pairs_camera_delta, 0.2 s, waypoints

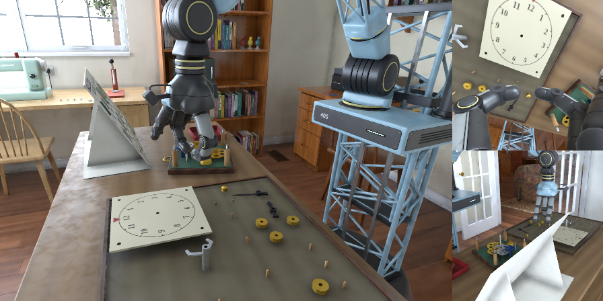R -78 8 646, -3 93 38, -60 -32 73, 23, tips 0 -24 158, 30 125 157, 0 22 160, -30 125 157. Base. Camera 396, 2 -93 -38

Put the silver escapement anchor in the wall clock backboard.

position x=+12 y=+21 z=-51 rotation rx=+0.3 ry=-15.3 rz=-6.2 grip=+1 thumb thumb_x=+0 thumb_y=-1 thumb_z=+0 index index_x=+0 index_y=+0 index_z=+0 middle middle_x=+0 middle_y=+0 middle_z=+0 ring ring_x=+0 ring_y=+0 ring_z=+0 | base forward=+0 left=+0 turn_left=+0.0
